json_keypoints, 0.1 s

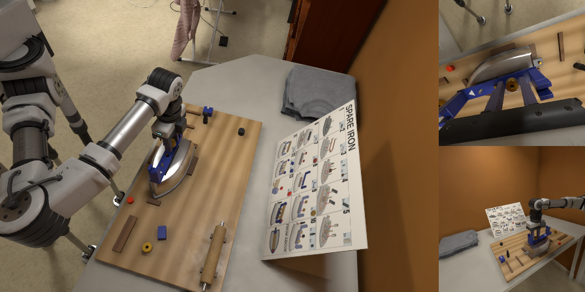R 567 61 116, 0 0 -100, 9 100 0, 32. Base. Camera 786 -374 752, -10 59 -80, 96 27 7
{"arm": {"points": [567.0, 60.7, 235.8, 564.1, 34.8, 115.7, 569.1, 87.0, 115.8]}, "base": [0.0, 0.0, 0.000]}

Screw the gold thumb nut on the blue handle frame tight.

{"arm": {"points": [567.0, 61.0, 235.8, 576.8, 36.8, 115.7, 556.3, 85.0, 115.8]}}
